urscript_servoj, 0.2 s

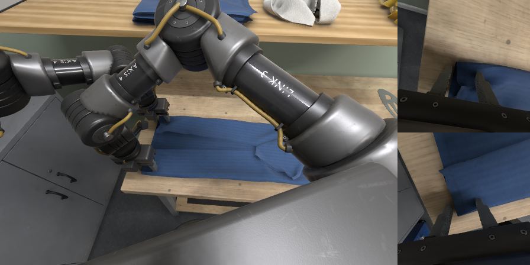R joints 105 -21 -112 95 -67 14 47, 383 81 177, 1 -11 -99, -37 -92 10, 46. L joints 96 5 -108 85 -60 -2 -30, 580 -3 177, 20 -19 -96, -37 -92 10, 46. Torso joints 748. Base. Head -17 54. Camera 120 -21 687, 55 -17 -81, -30 -95 0
servoj([1.8313, -0.3592, -1.9635, 1.6659, -1.1752, 0.2403, 0.8148]) # right
rq_move(148) # right
servoj([1.6750, 0.0863, -1.8913, 1.4833, -1.0453, -0.0418, -0.5317]) # left
rq_move(149) # left
set_torso([0.748])
set_base([0.000, 0.000, 0.0000])
set_head([-0.3015, 0.9505])

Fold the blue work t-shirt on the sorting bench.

servoj([1.8119, -0.3611, -1.9779, 1.6626, -1.1686, 0.2211, 0.8139]) # right
servoj([1.6600, 0.0823, -1.8978, 1.4748, -1.0361, -0.0531, -0.5379]) # left
